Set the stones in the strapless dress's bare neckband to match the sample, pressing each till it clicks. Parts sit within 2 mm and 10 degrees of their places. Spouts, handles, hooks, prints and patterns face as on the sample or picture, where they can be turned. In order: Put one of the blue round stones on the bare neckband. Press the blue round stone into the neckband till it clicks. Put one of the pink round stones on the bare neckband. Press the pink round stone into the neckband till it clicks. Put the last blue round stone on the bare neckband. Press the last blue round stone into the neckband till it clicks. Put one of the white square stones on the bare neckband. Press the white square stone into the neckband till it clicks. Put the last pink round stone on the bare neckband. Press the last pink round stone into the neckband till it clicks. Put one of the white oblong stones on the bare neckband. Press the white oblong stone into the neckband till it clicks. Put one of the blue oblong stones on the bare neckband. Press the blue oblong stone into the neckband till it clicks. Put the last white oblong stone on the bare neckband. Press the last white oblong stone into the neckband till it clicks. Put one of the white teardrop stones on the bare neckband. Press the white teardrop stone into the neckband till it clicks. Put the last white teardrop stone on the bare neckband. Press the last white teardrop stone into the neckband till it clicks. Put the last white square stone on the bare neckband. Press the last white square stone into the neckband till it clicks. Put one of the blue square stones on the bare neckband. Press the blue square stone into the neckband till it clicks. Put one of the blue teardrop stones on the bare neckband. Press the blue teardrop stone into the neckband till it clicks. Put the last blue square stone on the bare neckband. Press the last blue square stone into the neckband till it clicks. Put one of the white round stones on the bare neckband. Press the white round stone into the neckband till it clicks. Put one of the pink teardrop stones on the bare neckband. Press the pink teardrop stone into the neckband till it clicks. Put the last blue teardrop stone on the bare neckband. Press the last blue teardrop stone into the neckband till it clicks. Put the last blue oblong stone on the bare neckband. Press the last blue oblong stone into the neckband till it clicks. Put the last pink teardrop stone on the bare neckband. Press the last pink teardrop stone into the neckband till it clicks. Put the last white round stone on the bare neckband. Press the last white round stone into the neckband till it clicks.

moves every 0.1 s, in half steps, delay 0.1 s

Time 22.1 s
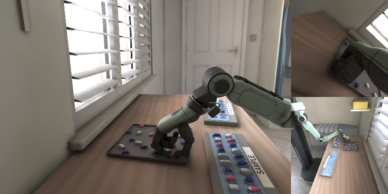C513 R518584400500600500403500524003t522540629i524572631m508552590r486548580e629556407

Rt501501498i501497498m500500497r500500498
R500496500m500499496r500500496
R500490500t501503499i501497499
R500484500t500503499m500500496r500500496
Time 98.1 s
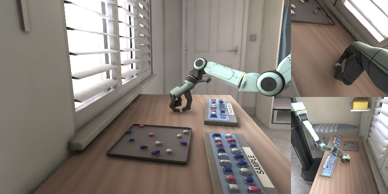C513 R542584517500600500402500481004t522538628i525568630m508553580r487550571e628540464

R507488492500514500500t500495500i499509500m500499506r500499505
R513494485500530500500t500497500m499500507r500499506
R510498489500544500500t500500501m499500505r500500505
R503500497500554500500t500502500m500500503
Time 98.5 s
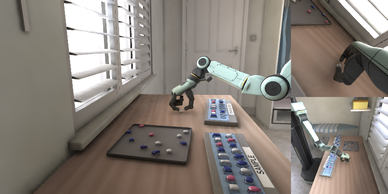C513 R544582515500600500400500502012t522534629i524577630m508553587r487548578e631546458

R500500500500562500500m500500502r500500502
R498500501500568500500
R500500500502568499500
R499500498502568499500
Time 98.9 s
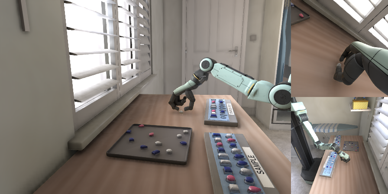C513 R545582515500600500413500550011t522535628i524578630m508553589r487548579e633551449

R499500498502568499500
R500502500502568499500
R498500501502568499500
R497500499499570498500
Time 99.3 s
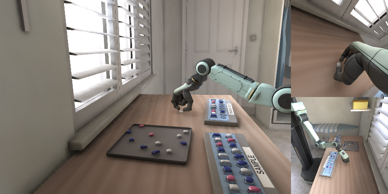C513 R545582515500600500445500583011t522535628i524578630m508553589r487548579e632552444

R497500499499570498500
R500500500501572497500
R500500500501574497500
R500500500501576497500
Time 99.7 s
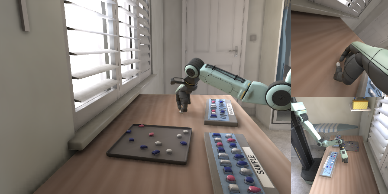C513 R545582515499600500503500600011t522535628i524578630m508553589r487548579e621546443

R499500498499578498500
R497498499499574498500
R498498501499570498500
R500498500499560498500
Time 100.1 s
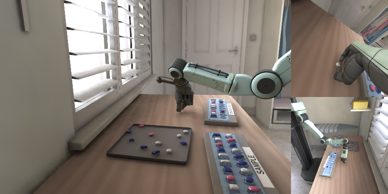C513 R544582515499600500557500583011t522535628i524578630m508553589r487548579e607534447

R500498500499544498500
R500498500499524498500
R500498500500508500500
R502500499500502500500
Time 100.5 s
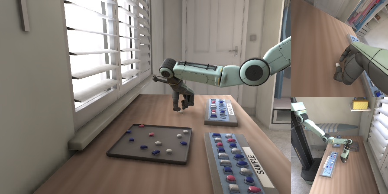C513 R544582515500600500573500568011t522535628i524578630m508553589r487548579e601526451

hold
hold
R499504503t500503500i500496500
R501510506t500504500i500495500
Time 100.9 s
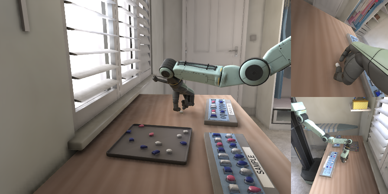C513 R544583515500600500573500568010t522536628i524577630m508553589r487548579e601526451

R501512506
R501510502i501495500
R500504500t500501500i501495500
R500502500t500501500i501495500
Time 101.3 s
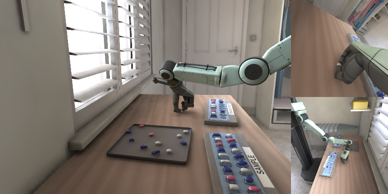C513 R545585516500600500573500568003t522539628i524571631m508553589r487548579e601526451

Rt500502500i500495500
Rt500500499i500499499
Rt500502498i500498498m500500497r500500497
Rm500500496r500500496
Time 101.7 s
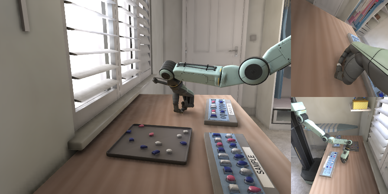C513 R544585516500600500573500568003t522539629i524569631m508553589r487548579e601526451

Rt501504499i501497499
Rm500500496r500500497
R500494500m500500496r500500497
R500488500m500500496r500501497
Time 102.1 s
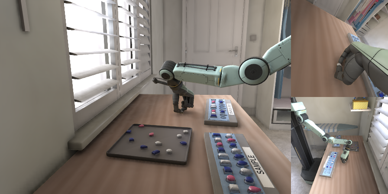C513 R544584516500600500573500568003t522539629i525569631m508553583r487549574e601526451

R500484500
R500482500
R507476501500496500500m500500499r500501498
R519468503500492500500
